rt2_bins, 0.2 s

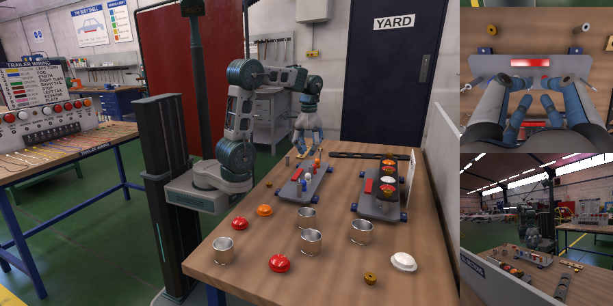R 393 230 137, 0 0 -100, 71 70 0, 30, tips 0 -25 157, 25 0 157, 0 25 158, -24 0 157. Base. Camera 642 -802 524, -48 80 -35, 87 49 -7

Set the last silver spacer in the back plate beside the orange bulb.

0 102 152 124 128 128 128 207 128 128 128 128 128 128 128 128 128 128 128 128 128 128 128
